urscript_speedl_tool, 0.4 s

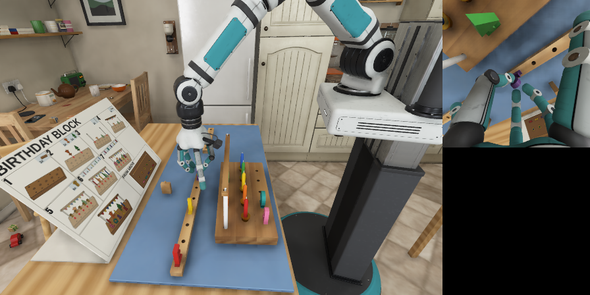R -87 401 556, 2 100 0, -100 2 6, 22, tips 0 -18 147, 113 -36 129, 12 16 146, -11 16 147, -113 -37 129. Base. Camera 473, -1 51 86, 100 2 0

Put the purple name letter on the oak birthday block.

speedl(in_tool([0.000, 0.000, 0.000, 0.00, 0.00, 0.00]), a=5)
rq_move(242)
set_thumb([0.000, 0.014, 0.000])
set_index([0.000, 0.000, 0.000])
set_middle([-0.005, -0.007, 0.000])
set_ring([0.007, -0.010, 0.001])
set_little([0.000, 0.000, 0.000])
set_base([0.000, 0.000, 0.000])
